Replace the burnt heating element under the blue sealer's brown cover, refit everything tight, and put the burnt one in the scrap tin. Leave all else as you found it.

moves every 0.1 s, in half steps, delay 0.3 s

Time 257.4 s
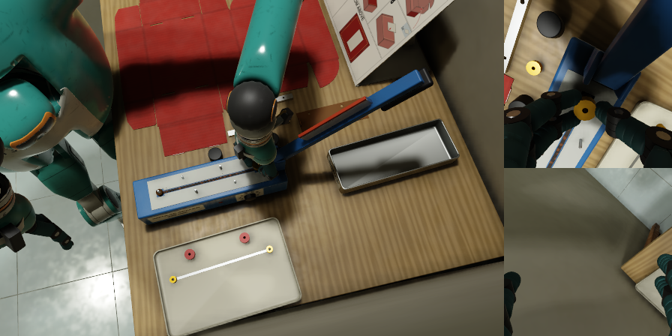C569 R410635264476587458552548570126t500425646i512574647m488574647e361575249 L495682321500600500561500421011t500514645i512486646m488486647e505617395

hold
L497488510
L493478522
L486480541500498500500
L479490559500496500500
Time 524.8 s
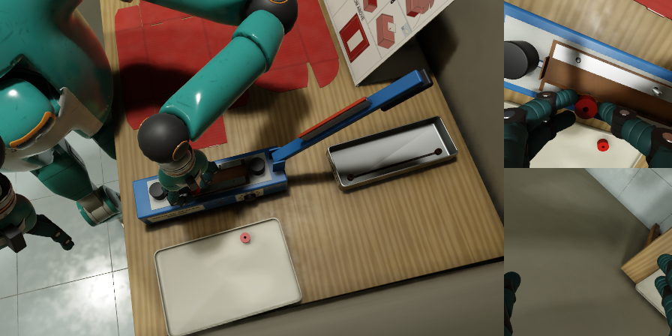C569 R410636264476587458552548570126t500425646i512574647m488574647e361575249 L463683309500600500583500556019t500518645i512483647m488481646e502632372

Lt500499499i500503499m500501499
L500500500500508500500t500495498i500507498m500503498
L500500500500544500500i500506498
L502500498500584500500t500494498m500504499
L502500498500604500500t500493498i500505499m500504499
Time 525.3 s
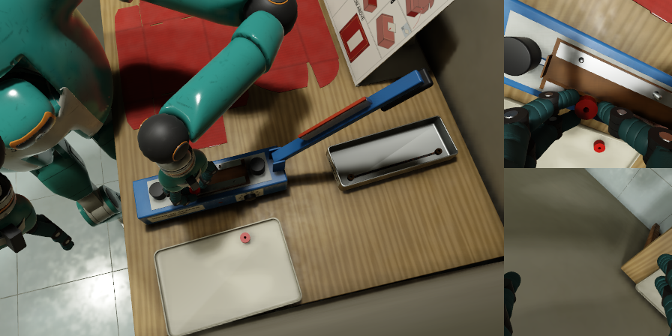C569 R410636264476587458552548570126t500425646i512574647m488574647e361575249 L463683309500600500583500556014t500516645i512485647m488486646e502632372

L500500496500608498500i500506498
L500500496500610498500m500505498
L500500496500610498500t500492497i500507498
L500500498500608498500i500508497m500506497
L498500498502608498500t500491496i500509497m500507497
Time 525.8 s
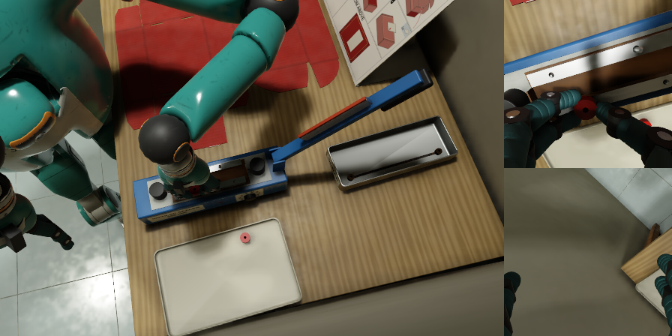C569 R410636264476587458552548570126t500425646i512574647m488574647e361575249 L463683308500600499595500470012t500515645i512485647m488487646e503629371

L498500498502608500500t500493497i500508497m500506498e502482494
L498500498500608500500t500494498i500506498m500505499
L498500498500610500500t500493497i500507497
L498500498500610498500t500494498i500507498
L498500498500608498500
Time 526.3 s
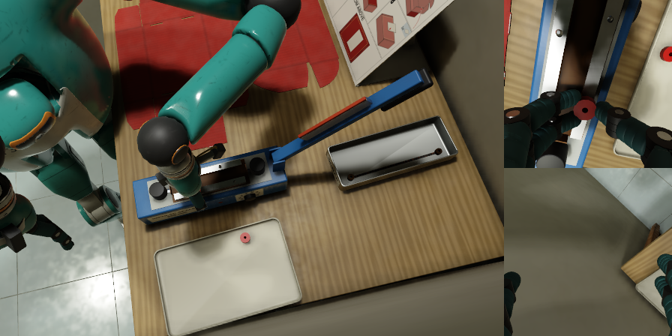C569 R410636264476587458552548570126t500425646i512574647m488574647e361575249 L463683308500600500535500406011t500514645i512485647m488486646e503626371

L498500500500608498500m500506497
L498500500500608500500t500493497i500509497m500507497
L498500500500610500500t500491496m500508497
L500500500500608500500
L500500500500608498500
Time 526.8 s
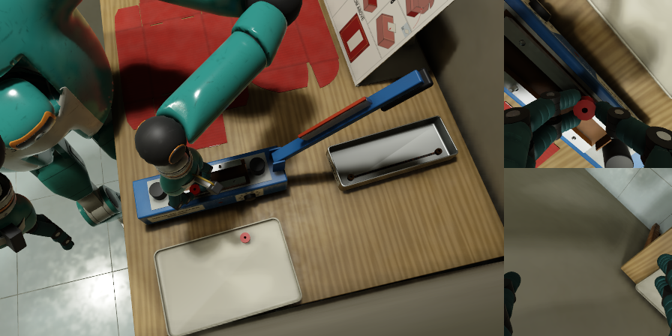C569 R410636264476587458552548570126t500425646i512574647m488574647e361575249 L462683308500600500431500428011t500514645i512485647m488486646e504623370

L500500500500608498500
L500500500500610500500e502484500
L500500500500610500500
L500500500500608500500
L500500500500608498500
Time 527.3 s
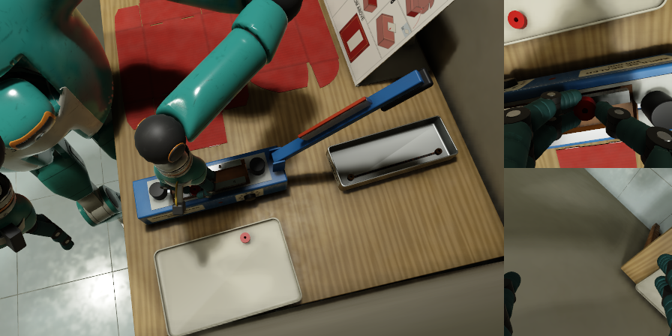C569 R410636264476587458552548570126t500425646i512574647m488574647e361575249 L462683309500600500401500510011t500514645i512486647m488486646e504622370

L502500500500608498500
L502500498500608500500
L502500498502610500500
L500500498500610498500
L500500498500602498500t500493497i500505498m500505498
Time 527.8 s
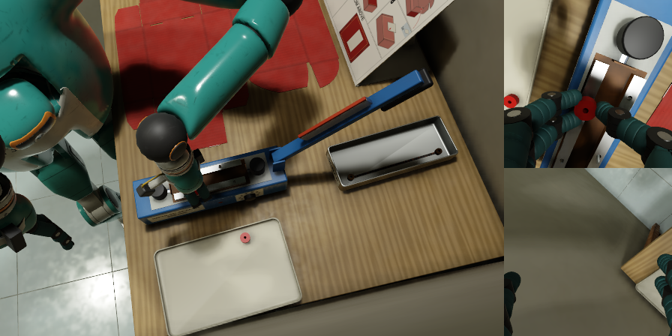C569 R410636264476587458552548570126t500425646i512574647m488574647e361575249 L462683309500600499465501594011t500515645i512486646m488487646e504618371

L500498498500566500500t500497499i500502499m500502499
L500496500500520500500t500501500i500499500m500499500
L498496500500462500500t500502500i500498500m500498500
L498496500500416500500t500503500i500497500m500497500e500496498
L498496500500394502500t500503500i500496500m500496500
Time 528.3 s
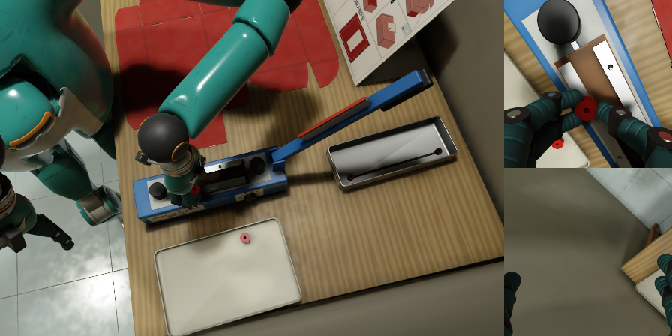C569 R410636264476587458552548570126t500425646i512574647m488574647e361575249 L463683309500600499533501595013t500516645i512486647m488487646e504617371

L498496500500392502500t500504500i500495500m500495500
L496500500500392502500t500503500
L498500498500392500500
L498500498500390500500
L498500498498390502500
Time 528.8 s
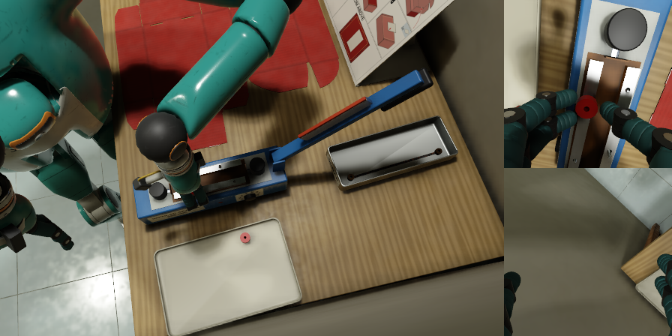C569 R410636264476587458552548570126t500425646i512574647m488574647e361575249 L462682309500600500455500589023t500521645i512481647m488481646e504617371

L500500498498390502500
L502500498500392500500
L500500498500392500500e500502496
L500500498500392500500
L502500498500392502500
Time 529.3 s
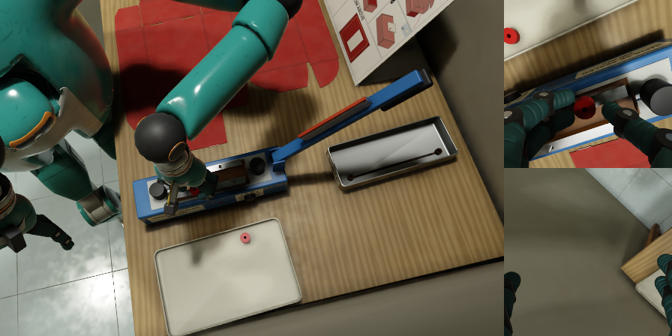C569 R410636264476587458552548570126t500425646i512574647m488574647e361575249 L462682308500600499400500508025t500522645i512479647m488480646e504620370

L502500498498392502500
L502500498498390500500
L502500500500392500500
L502500500500392502500
L502500500500392502500
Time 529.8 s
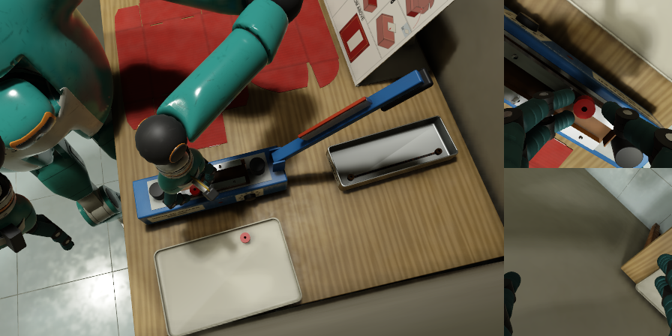C569 R410636264476587458552548570126t500425646i512574647m488574647e361575249 L462682308500600499440499420025t500522645i512479647m488480646e504622370

L502500500500392500500
L502500500500392500500
L502500502498390502500e500504504
L502502502498390502500
L502500502500392500500
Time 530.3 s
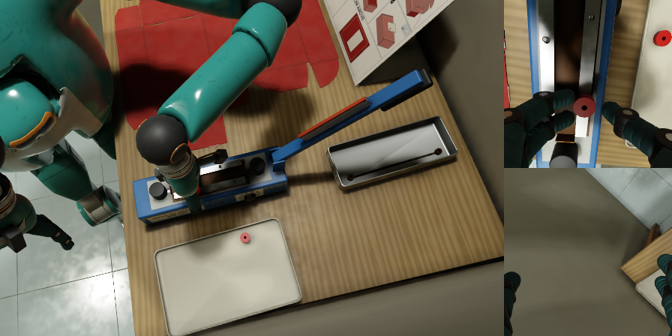C569 R410636264476587458552548570126t500425646i512574647m488574647e361575249 L463682308500600500545500411025t500522645i512479647m488480646e503626370

L502500502500392500500
L500502502500392502500
L498502502500392502500
L500502502500390502500t500496499i500503499m500502499
L500502502500398500500t500497500i500503500m500503500
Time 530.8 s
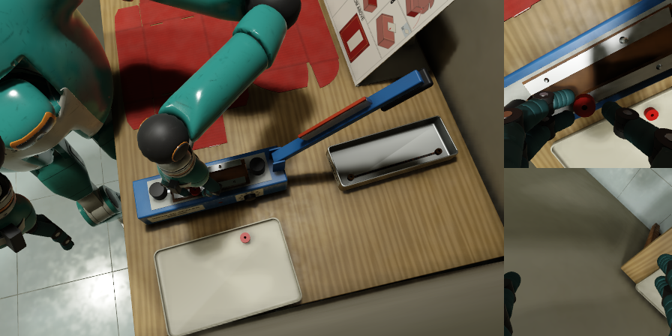C569 R410636264476587458552548570126t500425646i512574647m488574647e361575249 L463682308500600499600500491025t500522645i512479647m488480646e503628371

L500504502500434500500t500496500i500505500m500504500
L500504500500474500500t500496501
L500502500500494500500t500496500i500505500m500504500
Lt500495500i500499500m500504500
Lt500500499i500499500m500504501
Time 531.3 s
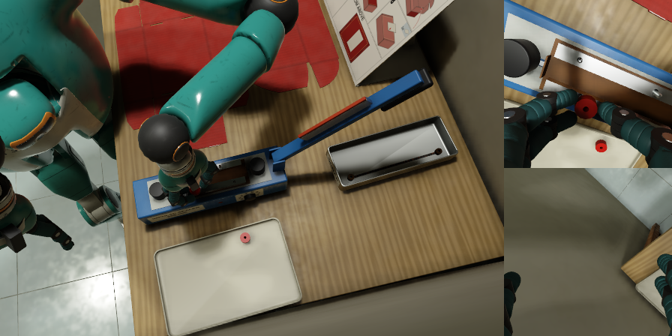C569 R410636264476587458552548570126t500425646i512574647m488574647e361575249 L463683309500600500581500558017t500518645i512483647m488483646e503631372

Lm500501501
L500500500500508500500t500495498i500505499m500502499
L500500500500544500500t500491497i500507498m500504497
L500500498500584500500t500494499i500505499m500503498e502482500
L500500496500604498500t500494499i500504499m500503499
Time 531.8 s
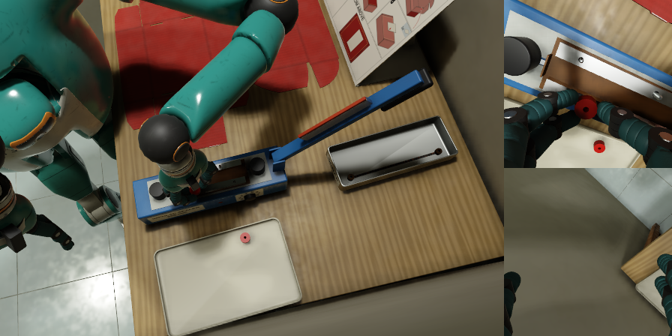C569 R410636264476587458552548570126t500425646i512574647m488574647e361575249 L463683308500600500583500556015t500516645i512483647m488486647e503631372

L500500496500608498500t500493498i500505499m500504499
L500500498500610500500t500492497i500506498m500505498
L500500498500610500500t500492497i500507498m500506498
L498500498500608498500t500491496i500508497m500507497
L498500498500608498500
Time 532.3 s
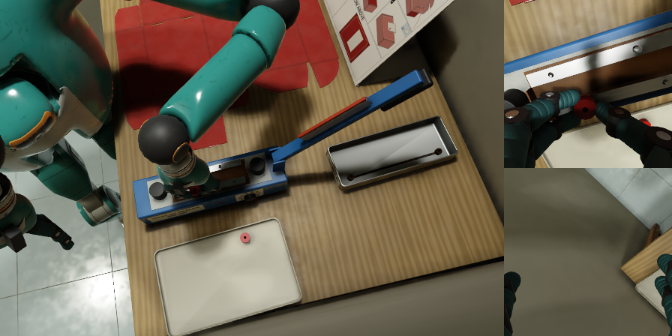C569 R410636264476587458552548570126t500425646i512574647m488574647e361575249 L463683308500600499598500480012t500514645i512485647m488486646e503628371

L498500498502608498500t500491496
L498500498502608498500i500508497
L498500498500610500500
L498500500500610500500
L498500500500608498500e502484498
